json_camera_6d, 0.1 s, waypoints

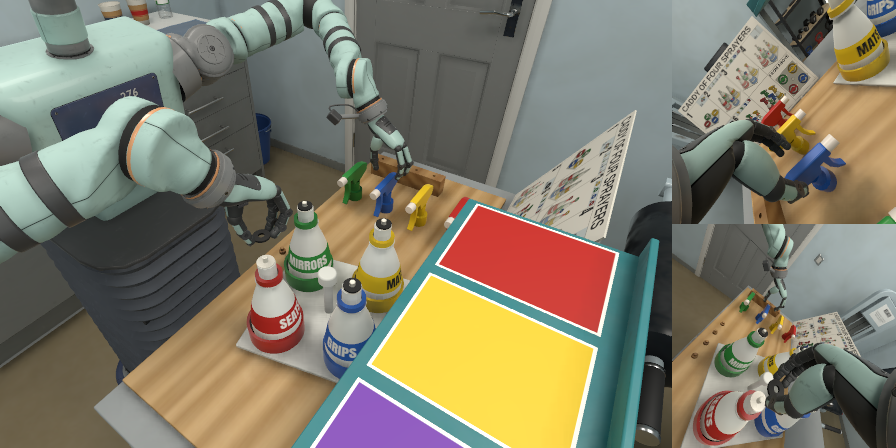R -103 12 547, 2 75 66, 82 -39 43, 19, tips 13 24 105, 20 55 106, 5 55 105. L 113 -118 876, 1 75 66, -82 -37 44, 45, tips 12 -11 105, 20 -68 106, 6 -68 105. Base. Camera 607, -2 -76 -66
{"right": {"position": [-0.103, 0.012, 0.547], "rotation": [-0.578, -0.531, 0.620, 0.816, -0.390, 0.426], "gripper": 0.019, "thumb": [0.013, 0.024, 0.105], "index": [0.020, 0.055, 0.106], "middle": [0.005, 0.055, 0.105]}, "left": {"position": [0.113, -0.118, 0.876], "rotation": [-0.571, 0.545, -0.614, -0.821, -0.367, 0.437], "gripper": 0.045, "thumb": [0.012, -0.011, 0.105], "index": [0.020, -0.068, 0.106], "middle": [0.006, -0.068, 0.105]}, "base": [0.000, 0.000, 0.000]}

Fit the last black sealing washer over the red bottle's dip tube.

{"right": {"position": [-0.101, 0.020, 0.547], "rotation": [-0.574, -0.527, 0.627, 0.819, -0.384, 0.427], "gripper": 0.005, "thumb": [0.013, 0.028, 0.103], "index": [0.020, 0.052, 0.105], "middle": [0.005, 0.055, 0.105]}, "left": {"position": [0.113, -0.118, 0.877], "rotation": [-0.571, 0.545, -0.614, -0.821, -0.367, 0.437], "gripper": 0.044, "thumb": [0.012, -0.011, 0.105], "index": [0.020, -0.067, 0.106], "middle": [0.006, -0.067, 0.105]}, "base": [0.000, 0.000, 0.000]}
